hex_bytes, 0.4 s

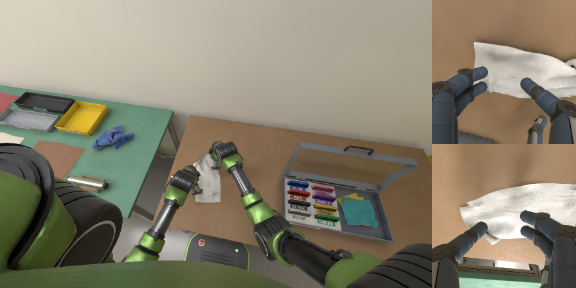R -12 856 421, -20 98 -4, 15 -1 -99, 44, tips 0 -31 146, 12 30 147, -12 30 147. L -90 854 294, 20 98 -1, -17 5 98, 44, tips 0 31 146, 12 -30 147, -12 -30 147. Base. Camera 1784, 0 85 53, 100 0 0

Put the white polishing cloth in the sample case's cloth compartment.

7CD9328C37AD7F87B2A368008008008008008008008008008129628AC7E77CF7E5A39800800800800800800800800800800800800
